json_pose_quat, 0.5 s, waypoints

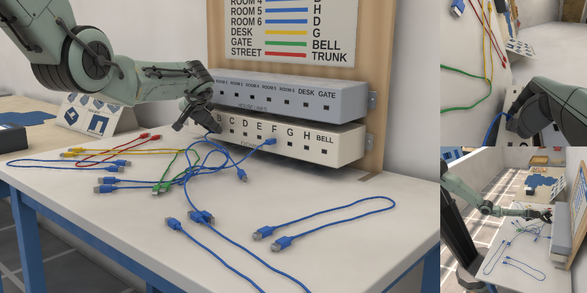R 750 414 77, 69 14 -71, -2 98 17, 3, tips 16 36 149, 23 62 150, 8 54 76, -13 51 67. Base. Camera 96 -609 366, 53 80 -27, 83 -56 -2
{"arm": {"position": [0.750, 0.414, 0.077], "rotation": [0.372, 0.022, 0.924, 0.086], "gripper": 0.003, "thumb": [0.016, 0.036, 0.149], "index": [0.023, 0.062, 0.150], "middle": [0.008, 0.054, 0.076], "ring": [-0.013, 0.051, 0.067]}, "base": [0.000, 0.000, 0.000]}

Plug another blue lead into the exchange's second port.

{"arm": {"position": [0.745, 0.414, 0.076], "rotation": [0.376, 0.029, 0.923, 0.081], "gripper": 0.000, "thumb": [0.024, 0.081, 0.129], "index": [0.030, 0.022, 0.127]}, "base": [0.000, 0.000, -0.001]}
